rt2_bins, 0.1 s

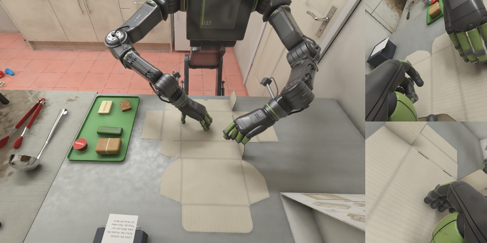R 488 -102 15, 2 0 -100, 11 99 1, 78, tips 16 -1 124, 21 93 125, 5 92 124, -12 93 122, -27 94 107. L 605 36 78, 4 -13 -99, -29 95 -14, 32, tips 16 -15 110, 15 -82 112, 6 -44 75, -10 -40 66, -21 -39 60. Base. Camera 952 -154 588, -63 0 -77, -1 100 1

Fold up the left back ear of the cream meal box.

0 128 128 128 128 128 128 56 128 128 128 128 128 128 128 128 128 128 128 128 128 128 128 129 121 123 122 127 128 166 128 128 128 128 128 128 128 128 128 128 128 128 128 128 128 128 128 128
